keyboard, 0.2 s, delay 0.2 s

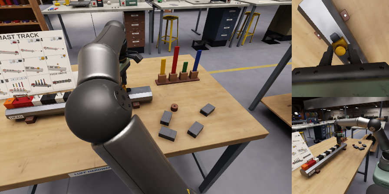R -106 378 518, 0 100 0, -30 0 -95, 37. Base. Head -10 41. Camera 1330, 0 66 76, 100 0 0

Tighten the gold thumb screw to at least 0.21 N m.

> q23
